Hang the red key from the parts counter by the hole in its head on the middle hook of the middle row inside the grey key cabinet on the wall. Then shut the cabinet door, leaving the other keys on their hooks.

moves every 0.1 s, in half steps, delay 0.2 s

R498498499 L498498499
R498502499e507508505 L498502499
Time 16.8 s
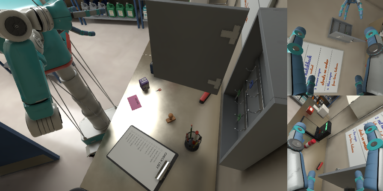C553 R447555380558527577582487444126t500427623i572500623m500572623r428500623e404608314 L422525456558518420422540453126t500573623i573500623m500427623r427500623e393556557

R498516499e517524511 L498516499e497514503
R500532500e523542513 L500532500e496528505
R500544500e520554515 L500544500e496540505
R500550500e516560515 L500550500e498546506
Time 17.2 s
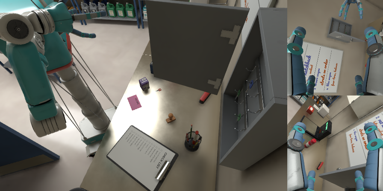C553 R447559380558527577582487444126t500427623i572500623m500572623r428500623e407613316 L422529456558518420422540453126t500573623i573500623m500427623r427500623e392559558

R498546499e514554512 L498546499e498544506
R497542501e513550512 L497542501e499542504
R497534501e512540507 L498534499e499536502
R498532499e513536505 L498530499e497532501
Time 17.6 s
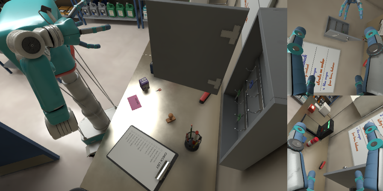C553 R447570380558527577581487444126t500427623i572500623m500572623r428500623e410625319 L422540456558518420422540452126t500573623i573500623m500427623r427500623e392569559

R498522499e516526504 L498522499e498526499
Re512512503
hold
hold
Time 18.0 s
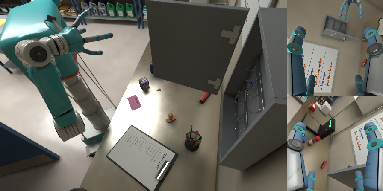C553 R447575380558527577581487444126t500427623i572500623m500572623r428500623e413631320 L422545456558518420422540453126t500573623i573500623m500427623r427500623e391574559

hold
hold
Ri501500500r499500500
Ri506500498r494500498 L498498499
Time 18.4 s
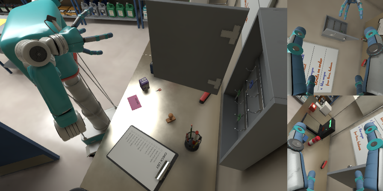C553 R447575380558527577581487444126t500427623i572500623m500572623r428500623e413631320 L422545456558518420422540453126t500573623i573500623m500427623r427500623e391574559

Ri512500494r488500494
Ri518500489r482500489
Ri516500489r484500489
Ri512500491r488500491
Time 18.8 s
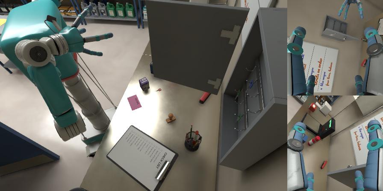C553 R447575380558527577581487444126t500427623i583500618m500572623r417500618e413631320 L422545456558518420422540453126t500573623i573500623m500427623r427500623e391574559

Ri507500494r493500494
hold
hold
R503508503497500503500t500506500m500494500
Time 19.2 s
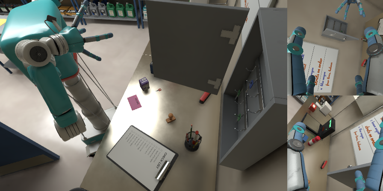C553 R447575380558527577581487444126t500427623i595500609m500572623r405500609e413631320 L422545456558518420422540453126t500573623i573500623m500427623r427500623e391574559

R508520507494500509500t500512500m500488500
R516538513490502515500t500512500m500489500
R524556521485504520500t500509499m500490499
R532572528483504526500t500506500m500490500
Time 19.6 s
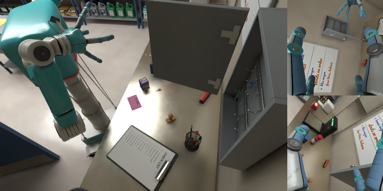C553 R449580382556534575582490444111t500438624i596500608m500562624r404500608e412631319 L422545456558518420422540453126t500573623i573500623m500427623r427500623e391574559

R537584532482506527500t500505500m500489500
R539588533483508526500t500505500m500488500
R540590535486508524500t500506500m500489500
R540590535491508522500t500507500m500489500
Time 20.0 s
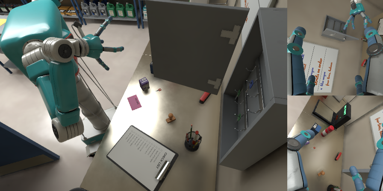C553 R457599388551554567581498441091t500445623i596500608m500550623r404500608e410631318 L422545456558518420422540453126t500573623i573500623m500427623r427500623e391574559

R540590534493508519500t500508500m500488500
R540590534496508516500t500508500m500488500
R538590535498508514500t500508500m500488500
R538590535499510513500t500510500m500489500
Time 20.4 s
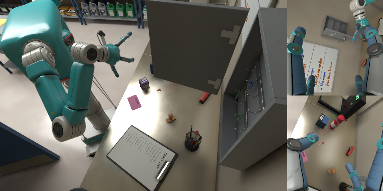C553 R466620396545565561576507436068t500455623i596500608m500536624r404500608e411634320 L422545456558518420422540453126t500573623i573500623m500427623r427500623e391574559

R539590533497510514500t500512500m500494500e510534528
R539590533496510516500t500512500m500496500e518532535
R540590535493510517500t500505500m500497499e524528538
R540590535490510520500t500507498i498500502m500487496r502500502e531522541
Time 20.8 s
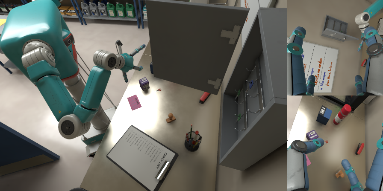C553 R475641403542571557570514430046t500468623i596500608m500527624r404500608e413641326 L422545456558518420422540453126t500573623i573500623m500427623r427500623e391574559

R539588533485510520500t500504500i501500500m500499500r499500500e538520545
R537590532483512521500t500505498i500500501m500494498r500500501e541518553
R536588534482512523500t500511497i497500503m500489495r503500503e543516558
R536588534479510524500t500501501i500500499m500504501r500500499e545512564
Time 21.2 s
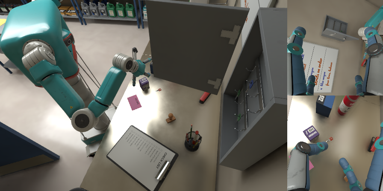C553 R484662410534582546562517423034t500474622i596500609m500521622r404500609e421646336 L422545456558518420422540453126t500573623i573500623m500427623r427500623e391574559

R535588531477510525500i501500499r499500499e545508570
R531582530476512523500t500495502e544504574
R529578529474512522500e541502579
R526574526474510522500e540498583
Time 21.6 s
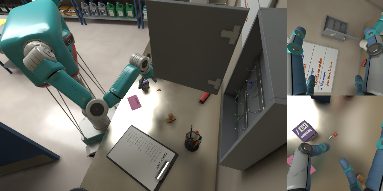C553 R492682417521593529552514416034t500476623i596500609m500523623r404500609e431648351 L422545456558518420422540452126t500573623i573500623m500427623r427500623e391574559

R524570525474510522500e536494586
R521564522475510520500
R517554518479508515500
R511538511485506511500
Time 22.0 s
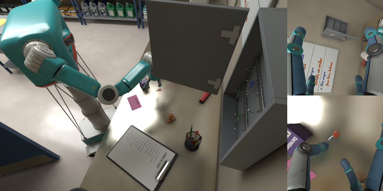C553 R498698422506599509543505410037t500475623i596500608m500525623r404500608e439646370 L422545456558518420422540452126t500573623i573500623m500427623r427500623e391574559

R506522507489504506500
R501508503
hold
R498498499500500500500
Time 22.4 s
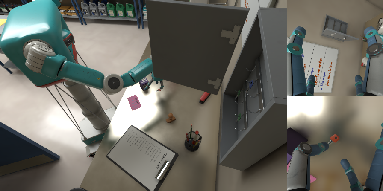C553 R499704424500600500540500408037t500475623i596500608m500525623r404500608e442644380 L422545456558518420422540452126t500573623i573500623m500427623r427500623e391574559

hold
hold
hold
hold
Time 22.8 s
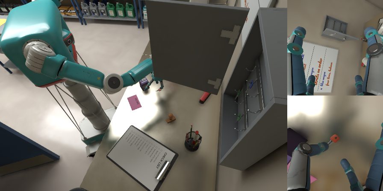C553 R499704424500600500540500408037t500475623i596500608m500525623r404500608e442644380 L422545456558518420422540453126t500573623i573500623m500427623r427500623e391574559

R499496497
R497494497
hold
hold
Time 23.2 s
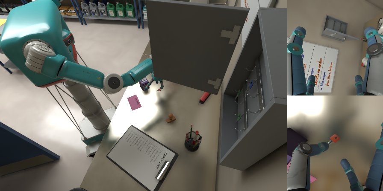C553 R499704423500600500540500408037t500475623i596500608m500525623r404500608e442644379 L422545456558518420422540453126t500573623i573500623m500427623r427500623e391574559

hold
R499512502500502500500
R499526504500506500500
R498536506500508500500
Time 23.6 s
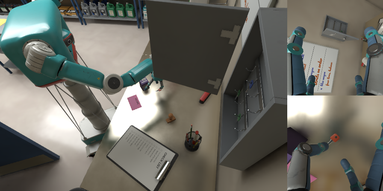C553 R499705423500600500540500408037t500475623i596500608m500525623r404500608e442645380 L422545456558518420422540453126t500573623i573500623m500427623r427500623e391574559

R499540504500508500500
R499536502
R500528500
R500514500
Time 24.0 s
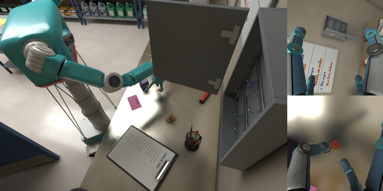C553 R499714424500600500535500406037t500475623i596500608m500525623r404500608e441646384 L422545456558518420422540453126t500573623i573500623m500427623r427500623e391574559

hold
hold
hold
R499496504500498500500t500505500m500495500
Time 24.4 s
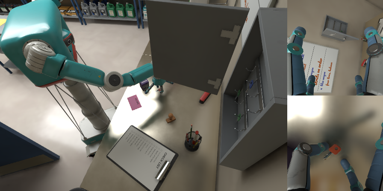C553 R500716424500600500535500406037t500475623i596500608m500525623r404500608e441646385 L422545456558518420422540453126t500573623i573500623m500427623r427500623e391574559

R500496506500496500500
R500500506500496500500t500505500m500495500
R499506502t500505500m500495500
Rt500505500m500495500
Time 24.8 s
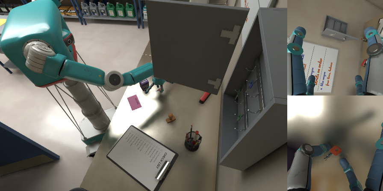C553 R500716425500600500537500407028t500479623i596500608m500521623r404500608e441646386 L422545456558518420422540453126t500573623i573500623m500427623r427500623e391574559

R498500499t500505500m500495500
R498500499t500505500m500495500
Rt500505500m500495500
Rt500505500m500495500
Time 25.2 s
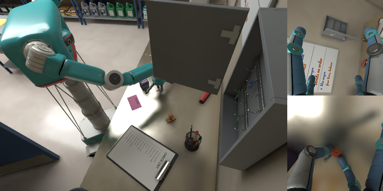C553 R500717425500600500537500407017t500486623i596500608m500515623r404500608e441646387 L422545456558518420422540453126t500573623i573500623m500427623r427500623e391574559

Rt500505500m500495500
R498502499t500505500m500495500
Rm500494500
Rt500501499m500497499
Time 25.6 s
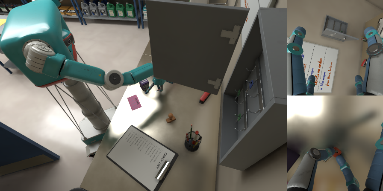C553 R500717425500600500537500407008t500490623i596500608m500511624r404500608e441646387 L422545456558518420422540453126t500573623i573500623m500427623r427500623e391574559

Rt500505497i499500501m500493496r501500501
R496500499t500509495i495500504m500489493r505500504
R496494499t500511494m500486491
R498484499i495500504r505500504
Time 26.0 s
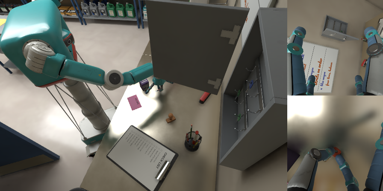C553 R500717426500600500537500407007t500490624i595500610m500511624r405500610e441646387 L422545456558518420422540453126t500573623i573500623m500427623r427500623e391574559

R500472500i495500504r505500504
R500464500i495500504r505500504
R498464499i494500504r506500504
R498470499i494500504r506500504
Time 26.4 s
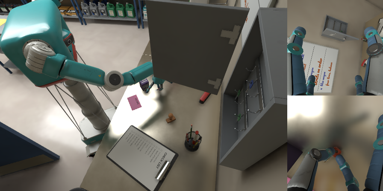C553 R500712426500600500537500407007t500490624i589500614m500511624r411500614e442645384 L422545456558518420422540453126t500573623i573500623m500427623r427500623e391574559

R499478497i494500504r506500504e498502495
R498486499i494500503r506500503
hold
hold
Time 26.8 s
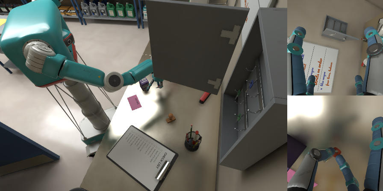C553 R500708425500600500537500407007t500490624i582500619m500511624r418500619e442645383 L422545456558518420422540453126t500573623i573500623m500427623r427500623e391574559

Ri496500502r504500502
R499496497
R497488492500502496500
R493478484497504490500
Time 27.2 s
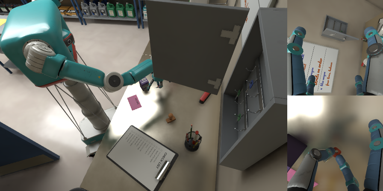C553 R500708425500600500537500407007t500490624i577500621m500511624r423500621e442645383 L422545456558518420422540453126t500573623i573500623m500427623r427500623e391574559

R487464467496506483500
R479454451495510476500
R472446437492514471500
R465442426491514468500
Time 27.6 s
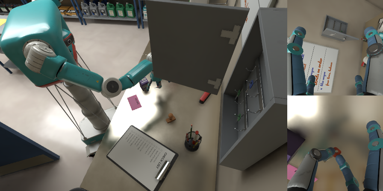C553 R497701419512599496532493406007t500490624i576500622m500511624r424500622e439647370 L422545456558518420422540453126t500573623i573500623m500427623r427500623e391574559

R465440421494514467500
R465440417494514467500e463478399
R465440415496514468500e462470403
R465442415497514471500
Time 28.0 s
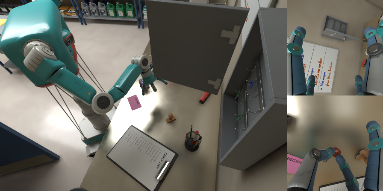C553 R490688401535593488518481404007t500490624i576500622m500511624r424500622e431646348 L422545456558518420422540453126t500573623i573500623m500427623r427500623e391574559

R470442414499514471500
R475440412499514471500
R478438411500514474500
R482438411502514475500
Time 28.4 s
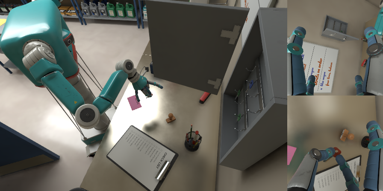C553 R484676382553583483503477403007t500490624i576500622m500511624r424500622e420638329 L422545456558518420422540453126t500573623i573500623m500427623r427500623e391574559

R488436411503514475500e437440431
R493434411503512477500e436436440
R497432412504512480500e437432449
R502430415505512483500e437436457
